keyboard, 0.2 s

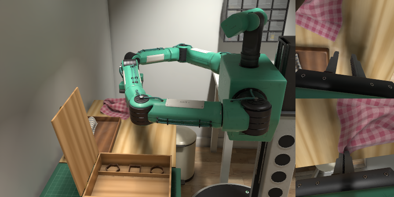R -97 722 1525, -1 100 0, -100 -1 7, 2. L -98 697 1344, 0 100 0, 98 0 -21, 30. Base. Camera 1575, -1 44 90, 100 2 0

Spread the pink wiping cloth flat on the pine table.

R> d22 r9 w15 x2 L> d10 f4 w21 e2
